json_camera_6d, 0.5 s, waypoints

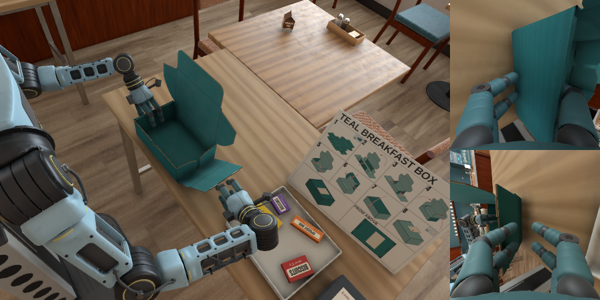R 2 123 933, -42 -33 85, 25 85 46, 21, tips 19 -19 131, 19 18 131, -19 18 131, -19 -19 131. L -256 -106 1129, 36 83 43, 57 16 -81, 26, tips 19 24 130, 19 -18 131, -19 -19 131, -19 26 130. Base. Camera 899, 11 -59 -80
{"right": {"position": [0.002, 0.123, 0.933], "rotation": [0.873, -0.406, 0.271, 0.254, 0.852, 0.458], "gripper": 0.021, "thumb": [0.019, -0.019, 0.131], "index": [0.019, 0.018, 0.131], "middle": [-0.019, 0.018, 0.131], "ring": [-0.019, -0.019, 0.131]}, "left": {"position": [-0.256, -0.106, 1.129], "rotation": [0.737, -0.535, 0.413, 0.570, 0.163, -0.805], "gripper": 0.026, "thumb": [0.019, 0.024, 0.130], "index": [0.019, -0.018, 0.131], "middle": [-0.019, -0.019, 0.131], "ring": [-0.019, 0.026, 0.130]}, "base": [0.000, 0.000, 0.000]}

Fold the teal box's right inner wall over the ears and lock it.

{"right": {"position": [-0.033, 0.070, 0.938], "rotation": [0.838, -0.413, 0.356, 0.133, 0.788, 0.601], "gripper": 0.046, "thumb": [0.019, -0.031, 0.131], "index": [0.019, 0.032, 0.131], "middle": [-0.019, 0.031, 0.131], "ring": [-0.019, -0.031, 0.131]}, "left": {"position": [-0.257, -0.104, 1.130], "rotation": [0.738, -0.536, 0.411, 0.568, 0.164, -0.806], "gripper": 0.025, "thumb": [0.019, 0.023, 0.129], "index": [0.019, -0.018, 0.131], "middle": [-0.019, -0.020, 0.132], "ring": [-0.019, 0.023, 0.130]}, "base": [0.000, 0.000, 0.000]}
